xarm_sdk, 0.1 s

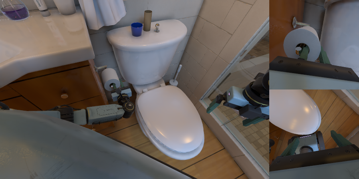R 388 -203 284, 0 0 -100, 0 -100 0, 110. L 477 328 131, 71 71 1, 71 -71 0, 32. Camera 89 31 671, 56 25 -79, 41 -91 0
right.set_servo_cartesian([388.5, -202.9, 283.6, -180.0, 0.0, 0.0])
right.set_gripper_position(850)
left.set_servo_cartesian([477.4, 327.9, 131.2, -12.9, -89.3, -122.3])
left.set_gripper_position(244)

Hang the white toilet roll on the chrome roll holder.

right.set_servo_cartesian([388.4, -203.0, 283.6, -180.0, 0.0, 0.0])
left.set_servo_cartesian([480.6, 330.5, 123.2, -13.2, -89.3, -122.0])
left.set_gripper_position(216)
